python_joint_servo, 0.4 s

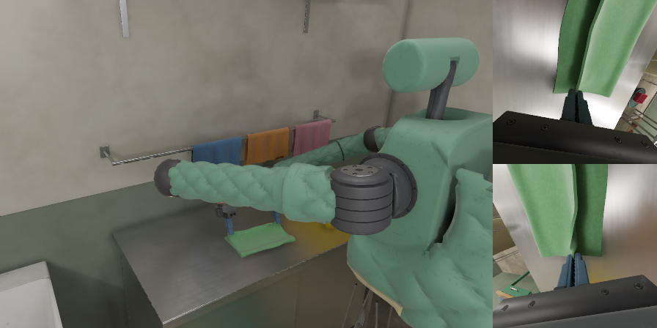R joints 73 38 -99 91 96 -82 -32, 729 -165 46, -40 5 -91, 91 -11 -41, 4. L joints 82 22 -113 78 105 -78 -45, 787 59 46, -40 5 -92, -91 12 40, 2. Torso joints 920. Base. Camera -270 881 948, 70 -59 -40, -64 -77 3
right.servo_j([1.267, 0.657, -1.734, 1.580, 1.668, -1.423, -0.550])
right.gripper.move(0.004)
left.servo_j([1.431, 0.377, -1.974, 1.362, 1.837, -1.363, -0.779])
left.gripper.move(0.002)
torso.move(0.920)
base.move(0.000, 0.000, 0.000)

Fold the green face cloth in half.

right.servo_j([1.265, 0.653, -1.733, 1.569, 1.671, -1.425, -0.557])
right.gripper.move(0.001)
left.servo_j([1.425, 0.371, -1.971, 1.344, 1.845, -1.370, -0.791])
